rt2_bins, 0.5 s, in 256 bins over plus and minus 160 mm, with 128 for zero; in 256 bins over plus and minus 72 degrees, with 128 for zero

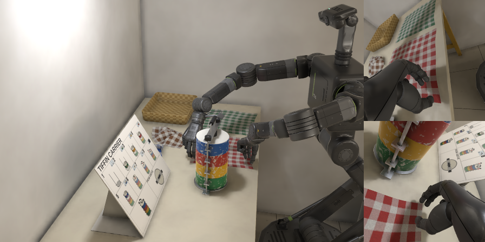R 606 -1 38, -1 0 -100, 47 88 0, 30, tips 15 24 124, 24 70 125, 6 70 125, -10 40 66, -21 39 59. L 367 55 39, 0 0 -100, -21 98 0, 31, tips 15 -24 124, 23 -70 125, 6 -70 125, -10 -40 66, -21 -39 60. Base. Camera 709 1528 954, -3 -90 -44, -100 3 0

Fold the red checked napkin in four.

0 127 127 114 128 128 128 174 128 128 128 128 128 128 128 128 128 128 128 128 128 128 128 128 127 113 128 128 128 172 128 128 128 128 128 128 128 128 128 128 128 128 128 128 128 128 128 128
